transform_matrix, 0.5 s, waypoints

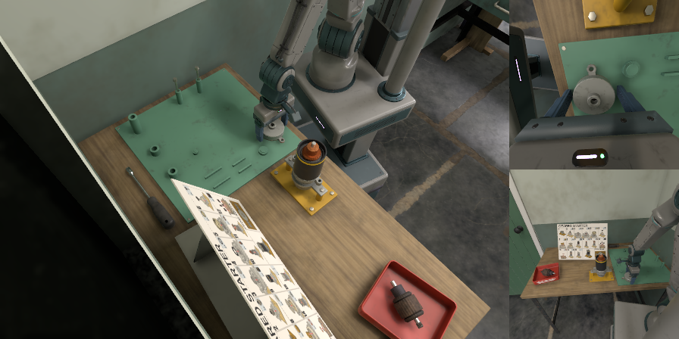R 344 125 15, 0 0 -100, 97 23 0, 85. Camera 701 711 910, -24 -46 -86, -90 44 1
matrix: -0.225 0.974 0.002 0.344 0.974 0.225 -0.002 0.125 -0.002 0.001 -1.000 0.015; gripper: 0.085

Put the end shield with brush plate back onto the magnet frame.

matrix: -0.225 0.974 0.002 0.344 0.974 0.225 -0.001 0.125 -0.002 0.001 -1.000 0.026; gripper: 0.062
